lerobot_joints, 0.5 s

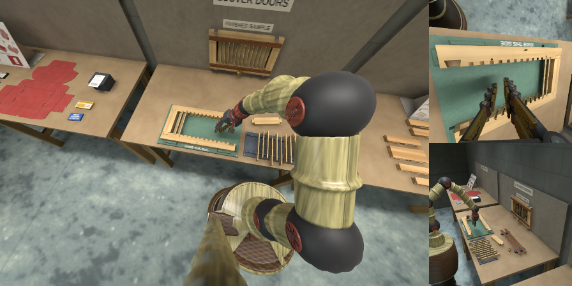R joints -17 -2 47 101 48 35 -23, 460 255 88, 1 44 -90, 0 90 44, 16. Torso joints 267. Base. Head 11 66. Camera 34 205 846, 40 7 -91, 19 -98 0
{"j1.pos": -17.2, "j2.pos": -2.0, "j3.pos": 47.5, "j4.pos": 100.8, "j5.pos": 47.6, "j6.pos": 34.6, "j7.pos": -23.1, "grip.pos": 12, "t1.pos": 266.6, "forward.pos": 0.0, "left.pos": 0.0, "turn_left.pos": 0.0, "pan.pos": 10.7, "tilt.pos": 65.9}

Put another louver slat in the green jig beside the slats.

{"j1.pos": -9.1, "j2.pos": -4.9, "j3.pos": 41.5, "j4.pos": 109.4, "j5.pos": 23.4, "j6.pos": 34.2, "j7.pos": -10.7, "grip.pos": 12, "t1.pos": 266.6, "forward.pos": 0.0, "left.pos": 0.0, "turn_left.pos": 0.0, "pan.pos": 10.7, "tilt.pos": 65.9}
